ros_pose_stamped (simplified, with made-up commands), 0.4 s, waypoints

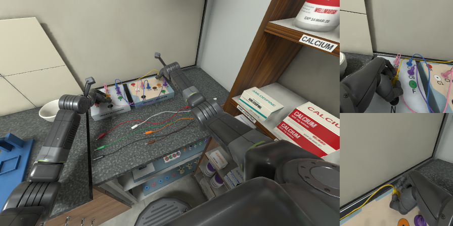R 786 -238 60, 51 46 -73, 68 -73 1, 10, tips 18 29 107, 18 65 108, 7 43 72, -10 41 61, -21 40 55. L 679 79 61, 28 -63 -72, -92 -39 -2, 9, tips 19 -29 106, 18 -64 108, 7 -43 71, -10 -40 62, -21 -39 56. Base. Camera 73 -30 531, 61 -25 -75, -37 -93 1
right_pose: {position: {x: 0.7865, y: -0.2379, z: 0.0599}, orientation: {x: -0.864, y: -0.342, z: -0.347, w: 0.130}}
right_gripper: {position: 0.0100}
right_thumb: {thumb_x: 0.0184, thumb_y: 0.0291, thumb_z: 0.1065}
right_index: {index_x: 0.0175, index_y: 0.0651, index_z: 0.1076}
right_middle: {middle_x: 0.0066, middle_y: 0.0430, middle_z: 0.0716}
right_ring: {ring_x: -0.0098, ring_y: 0.0407, ring_z: 0.0610}
right_little: {little_x: -0.0214, little_y: 0.0398, little_z: 0.0554}
left_pose: {position: {x: 0.6790, y: 0.0789, z: 0.0609}, orientation: {x: 0.772, y: -0.515, z: 0.316, w: 0.199}}
left_gripper: {position: 0.0093}
left_thumb: {thumb_x: 0.0185, thumb_y: -0.0295, thumb_z: 0.1064}
left_index: {index_x: 0.0177, index_y: -0.0645, index_z: 0.1079}
left_middle: {middle_x: 0.0066, middle_y: -0.0431, middle_z: 0.0714}
left_ring: {ring_x: -0.0097, ring_y: -0.0400, ring_z: 0.0619}
left_little: {little_x: -0.0213, little_y: -0.0393, little_z: 0.0557}
base: {forward: 0.0000, left: 0.0000, turn_left: 0.000}

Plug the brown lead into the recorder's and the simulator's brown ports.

right_pose: {position: {x: 0.7711, y: -0.2274, z: 0.1049}, orientation: {x: -0.849, y: -0.397, z: -0.308, w: 0.163}}
right_gripper: {position: 0.0107}
right_thumb: {thumb_x: 0.0173, thumb_y: 0.0297, thumb_z: 0.1065}
right_index: {index_x: 0.0176, index_y: 0.0642, index_z: 0.1075}
right_middle: {middle_x: 0.0066, middle_y: 0.0436, middle_z: 0.0735}
right_ring: {ring_x: -0.0099, ring_y: 0.0401, ring_z: 0.0654}
right_little: {little_x: -0.0209, little_y: 0.0396, little_z: 0.0585}
left_pose: {position: {x: 0.6768, y: 0.0795, z: 0.0690}, orientation: {x: 0.776, y: -0.514, z: 0.305, w: 0.201}}
left_gripper: {position: 0.0094}
left_thumb: {thumb_x: 0.0181, thumb_y: -0.0298, thumb_z: 0.1063}
left_index: {index_x: 0.0175, index_y: -0.0647, index_z: 0.1078}
left_middle: {middle_x: 0.0066, middle_y: -0.0431, middle_z: 0.0744}
left_ring: {ring_x: -0.0097, ring_y: -0.0399, ring_z: 0.0643}
left_little: {little_x: -0.0214, little_y: -0.0395, little_z: 0.0589}
base: {forward: 0.0001, left: 0.0000, turn_left: 0.000}
